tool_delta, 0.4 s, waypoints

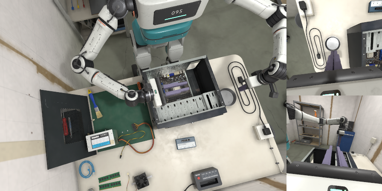R 190 757 218, 96 14 25, 25 0 -97, 18. L 533 883 241, -1 100 -1, -97 -2 -25, 1. Base. Camera 1802, -1 97 22, 100 1 0

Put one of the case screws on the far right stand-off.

R500500503500500500500 L492529463475500500499 B500500500
